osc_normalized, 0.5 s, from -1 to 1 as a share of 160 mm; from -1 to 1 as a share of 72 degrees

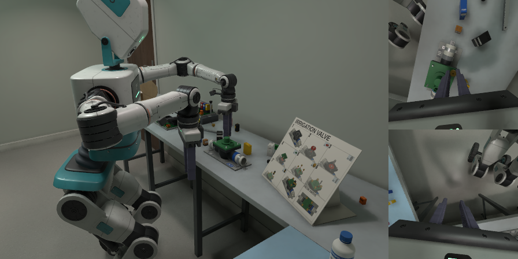R 345 -311 147, 0 0 -100, -17 99 0, 39. L 540 113 101, 1 0 -100, 53 85 0, 18. Base. Camera 324 -1125 616, 4 93 -36, 100 -5 -2

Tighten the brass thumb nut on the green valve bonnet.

[0.000, 0.000, 0.000, 0.000, 0.000, 0.000, 0.39, 0.000, 0.000, 0.000, 0.000, 0.000, 0.014, 0.48, 0.000, 0.000, 0.000]
